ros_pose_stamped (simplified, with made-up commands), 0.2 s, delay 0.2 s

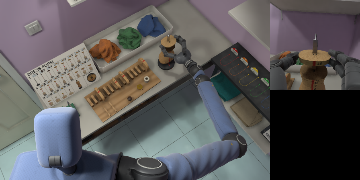R 1003 -251 259, 73 68 -1, 68 -73 0, 89, tips 0 -60 177, 15 52 178, -15 51 178. Base. Camera -58 -271 1668, 44 12 -89, 16 -99 -5
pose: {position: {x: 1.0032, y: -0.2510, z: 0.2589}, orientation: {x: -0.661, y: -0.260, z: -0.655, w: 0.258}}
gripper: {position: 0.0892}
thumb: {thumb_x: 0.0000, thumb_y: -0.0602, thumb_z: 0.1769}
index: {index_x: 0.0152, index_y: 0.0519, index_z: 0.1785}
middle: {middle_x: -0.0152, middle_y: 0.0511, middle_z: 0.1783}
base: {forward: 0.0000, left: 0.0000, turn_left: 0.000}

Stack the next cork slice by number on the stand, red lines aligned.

pose: {position: {x: 1.0034, y: -0.2509, z: 0.2292}, orientation: {x: -0.661, y: -0.259, z: -0.655, w: 0.257}}
gripper: {position: 0.0746}
thumb: {thumb_x: 0.0000, thumb_y: -0.0535, thumb_z: 0.1770}
index: {index_x: 0.0152, index_y: 0.0465, index_z: 0.1782}
middle: {middle_x: -0.0152, middle_y: 0.0457, middle_z: 0.1781}
base: {forward: 0.0000, left: -0.0001, turn_left: 0.000}
